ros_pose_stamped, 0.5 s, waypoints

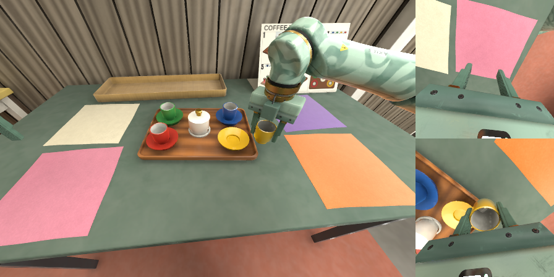R 539 -200 75, -1 -2 -100, -67 -74 2, 53. L 481 381 147, 2 0 -100, -100 0 -2, 56. Base. Head -6 46. Camera 265 -8 354, 69 -7 -72, -10 -100 0
right_pose: {position: {x: 0.5395, y: -0.2000, z: 0.0754}, orientation: {x: 0.933, y: -0.359, z: -0.002, w: 0.011}}
right_gripper: {position: 0.0525}
left_pose: {position: {x: 0.4807, y: 0.3809, z: 0.1472}, orientation: {x: -0.708, y: 0.706, z: -0.004, w: 0.008}}
left_gripper: {position: 0.0562}
base: {forward: 0.0000, left: 0.0000, turn_left: 0.000}
head: {pan: -0.099, tilt: 0.801}

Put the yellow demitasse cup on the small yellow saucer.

right_pose: {position: {x: 0.5645, y: -0.1384, z: 0.0753}, orientation: {x: 0.950, y: -0.312, z: -0.003, w: 0.008}}
right_gripper: {position: 0.0468}
left_pose: {position: {x: 0.4808, y: 0.3808, z: 0.1471}, orientation: {x: -0.707, y: 0.707, z: -0.005, w: 0.008}}
head: {pan: -0.098, tilt: 0.801}
